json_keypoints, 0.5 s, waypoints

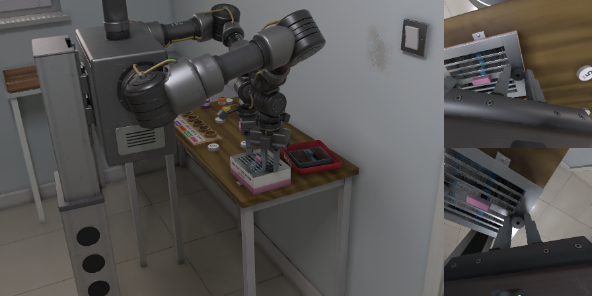R 444 -49 855, 0 0 -100, 72 -70 0, 24. L 432 91 855, 0 0 -100, 35 94 0, 27. Base. Camera -133 -1324 1592, 29 86 -43, 94 -34 -5
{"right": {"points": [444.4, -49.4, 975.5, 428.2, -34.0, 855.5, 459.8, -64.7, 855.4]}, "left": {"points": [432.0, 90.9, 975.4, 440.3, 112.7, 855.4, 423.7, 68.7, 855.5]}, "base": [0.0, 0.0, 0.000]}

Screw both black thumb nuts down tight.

{"right": {"points": [444.2, -49.5, 975.6, 433.9, -32.9, 855.6, 453.9, -65.8, 855.5]}, "left": {"points": [432.2, 91.0, 975.6, 443.1, 106.3, 855.5, 421.1, 75.1, 855.6]}, "base": [0.1, 0.0, 0.000]}
